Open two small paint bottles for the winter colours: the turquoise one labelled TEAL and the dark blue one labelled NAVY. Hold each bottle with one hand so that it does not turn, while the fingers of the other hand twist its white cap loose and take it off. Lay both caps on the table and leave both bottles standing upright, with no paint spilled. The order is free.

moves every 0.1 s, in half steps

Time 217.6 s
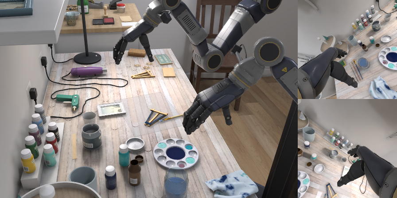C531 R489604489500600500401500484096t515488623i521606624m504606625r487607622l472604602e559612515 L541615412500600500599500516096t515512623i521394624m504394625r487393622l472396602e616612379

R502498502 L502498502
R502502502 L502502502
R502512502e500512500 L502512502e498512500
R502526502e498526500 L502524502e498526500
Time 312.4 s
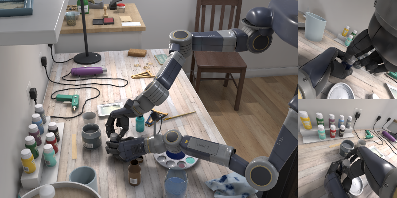C531 R472671466479594474420499560020t518532623i523570625m501565624r490540562l479540556e534607534 L469681468434540563571509569019t515471624i524437626m506436625r490459566l479460559e589664415

Lt503470488i497517494m499513494r500500498l500500498
Rt503546471r500501497l500500498 Lt506455474i496526489m498522488r500500497
Lt507455471i495528486m498524486l501500497
Rt500547471i499468487m501477488r500501498l500501498 Li496528487r500500497
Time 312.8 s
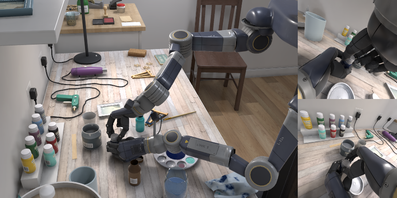C531 R472671465480594473420500560021t519530624i521569625m504565624r490541559l479540554e534607534 L469681468434541563572509569006t516463622i522441624m510442623r490459563l478460557e589664415

R500502502 L504500500i496525488m495519488r500499498l501499498
R500508504 L504502500500500500500t505459473i496523489m497518489r500499498l500500498
Rm506477488r500501499l500501499 L502502498r500499498l500500498
hold
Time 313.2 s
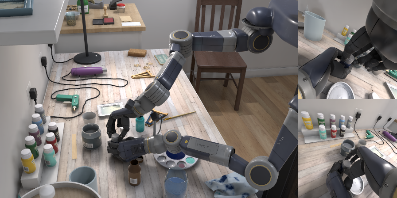C531 R472671465479594473420499560020t515530623i521568625m500564624r490541557l478541552e534607534 L469681468434541563572509569002t517461621i522444623m505444622r490456559l479460554e589663415

Lt505460474r500500498l500499498
Rt502549471i498471488m499478489r500501499
R498506504500498500500t501548473i498474489m498480491 Lt504461475l500499498
R497506506500484500500t501546474
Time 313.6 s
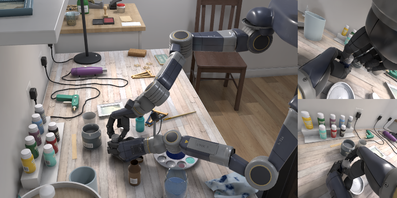C531 R472671464480594473419500559022t514529624i521567625m504564624r490543556l478541551e534607534 L469682468434541563572509569001t517461621i522444622m505445622r490455557l478459552e589664415

R499508508500470500500t503546474e500496540
R497506508500462500500t502546475i496475490e500494542
R497506506500460500500t500546475i495476490m500482492 L504500498t502461475i497522490r500501499l500499499
R497506506500458500500t499545476i496476491m500483493
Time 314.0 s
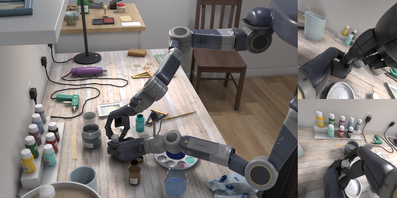C531 R472671465487594469407500537021t514529624i524567625m505562623r490543556l478541551e534606542 L469682468434541563571509569000t519460620i522445622m505445622r490456556l478459551e589664416

R498506504500458500500t502544477m500485494
R496504504500460500500 Lt500461475i496520491m500517489
R496504502500460500500t500543478i496477491m500488495e505502529
R496504502500458500500t498542479i495478492m500490497
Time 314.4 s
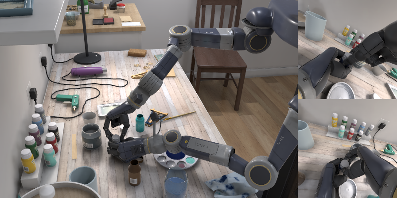C531 R472671466497594467400500509017t513529624i525566625m506558622r490543556l478541551e535606550 L469682468434541562571508570000t520460620i525446622m506445622r490456556l478458550e589664416

R496502500498460500500t501539481m500495499 Lt499461476i495518492
R505502494498474500500t510518492i497486496m500489496
Rt504477511i502506504m500501502r500498508l501498507
Rt504476511i502508504m500500501r500498507l501498505 Lt501462477m499518488
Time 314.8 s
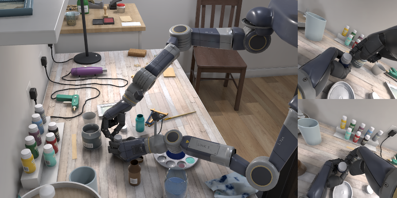C531 R471671466503594466400500491000t512554616i523557624m507560625r490542558l478541553e535607552 L469681468434541563572509569000t517460620i523446622m506445623r490455557l478458550e590664415

Ri502508503
R509504495t503479506i501503500r500500502l500500502 Lt500471484i498514494m499514491
Rt505479506i500499500r500500502 Lt500489496i499505498m500505497r500501500
R509502493t506478506i499498499 Lt500501500i499499500m500499500r500500501
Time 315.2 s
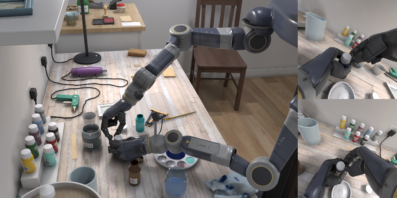C531 R471671467502594467400499491004t512543621i524563626m506562625r490541564l478539558e535607553 L470681468434541563572509569000t516460620i525447622m506445623r490455557l478458550e590664415

R509504491t506477505r500500502l500500502 Lt500501500i499497500m500498500
Rt507478504 Lt500502500i500497501m500497500
L500502504t499503500i500497500m500496500
Rt501501500 Lt498516502i501484502m500483501r500503503l500502503
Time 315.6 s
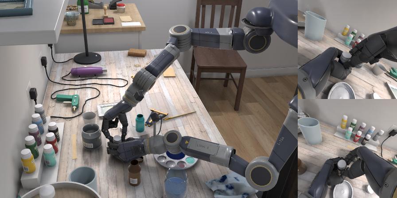C531 R471672465503594466400500490027t519519626i523562625m506562625r490541566l478539559e535608553 L469682468434541563572508569007t517464621i523443623m506441623r490455557l478458550e589664415

Rt497510499 Lt498523503i500479502m500481501r500505506l500501503
Rt496512498 Lt499517503i500484502m500486501r500503506l501502506
Rt497512498 Lt500508502m500495501r499500506l501501503
Rt500511498i500495499m500497499 L502498498t500501501r499501506l501502503
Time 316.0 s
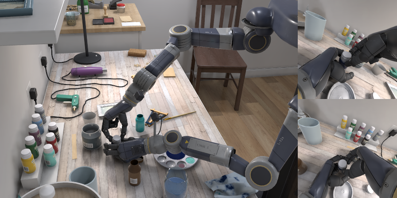C531 R472672466503594466400500490022t515526625i524564626m506562625r490541566l478539559e535607553 L469682468434541563572509569045t515484624i524423625m506423625r490459563l478460555e590664415

Rt502511497i499493498m500495498r500500499l501500499 Lr500501506l501501503
Rt501503499i499496499m500498499l500500499 Lr500501505
Rt500497500i499500500m500501500r500500501l499500500
Rt500496501i500502500m500503501r500500501l500500501 Lr500501502l500500501
